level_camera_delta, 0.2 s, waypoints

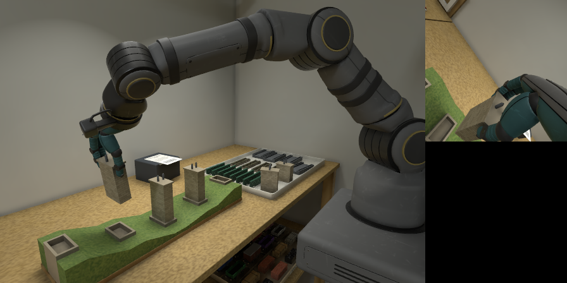R -199 158 475, 1 98 21, -76 -13 63, 44, tips 11 10 105, 18 67 105, 4 68 105. Base. Camera 1181, 0 23 97, 100 1 0

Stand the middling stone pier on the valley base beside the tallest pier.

R498551494500502501486t503528493i499482496m500488497 B500500500
